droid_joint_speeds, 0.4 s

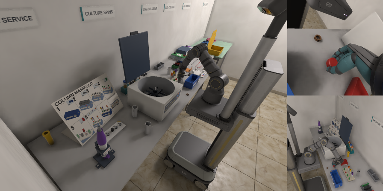R joints 12 46 -24 103 41 73 -168, 357 -118 780, 0 0 -100, -31 95 0, 29, tips 12 16 105, 18 58 105, 3 58 105. Torso joints 516. Base. Camera 23 1004 1517, 44 -67 -60, -81 -58 5

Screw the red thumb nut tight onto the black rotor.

[-0.05, -0.23, -0.06, 0.05, -0.10, 0.13, 0.11, 0.84, 0.002, 0.017, -0.005, -0.002, -0.013, -0.003, 0.002, -0.008, -0.001, 0.000, 0.000, 0.000, 0.000]
